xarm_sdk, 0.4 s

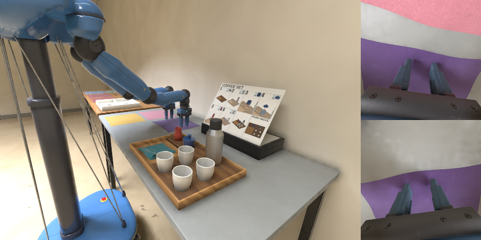R 659 -53 827, 0 -1 -100, -100 -1 0, 40. L 658 170 827, 0 0 -100, 100 0 0, 39. Base. Camera -16 -1034 1233, 52 80 -30, 84 -54 2
right.set_servo_cartesian([659.0, -53.3, 827.1, 179.8, -0.3, -89.4])
right.set_gripper_position(359)
left.set_servo_cartesian([657.7, 169.6, 827.4, 180.0, 0.3, 89.8])
left.set_gripper_position(348)
base.move(0.0, 0.0, 0.0)

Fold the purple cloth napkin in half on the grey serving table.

right.set_servo_cartesian([659.5, -53.3, 812.5, 179.8, -0.3, -89.3])
left.set_servo_cartesian([657.5, 168.9, 811.6, 180.0, 0.3, 90.3])
base.move(-0.1, 0.0, 0.0)
